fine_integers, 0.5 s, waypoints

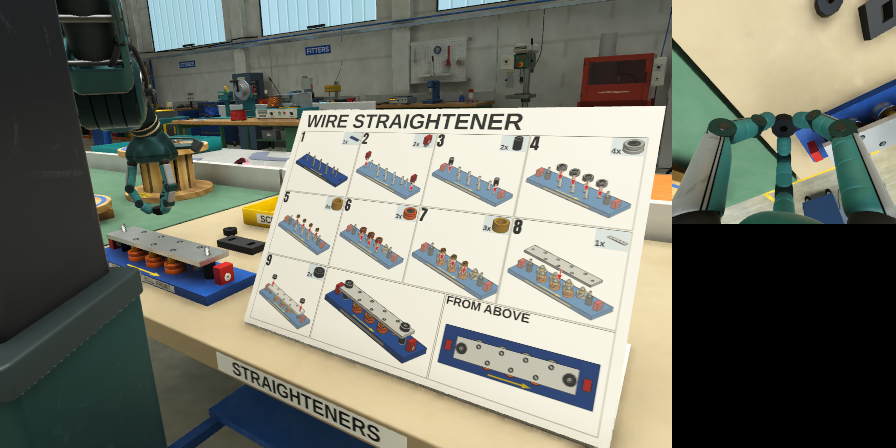R 580 211 73, -6 0 -100, -100 1 6, 24, tips 0 -21 152, 18 10 152, -17 10 152. Base. Camera -318 -270 295, 95 12 -28, 11 -99 -5
57950,21130,7349,21779,-22036,-630,2427,0,-2090,15209,1774,1025,15200,-1724,995,15225,0,0,0

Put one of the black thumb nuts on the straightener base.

54076,12018,11470,22108,-21675,-736,866,0,-490,14510,-79,-78,14146,229,-156,14074,-14,0,-1
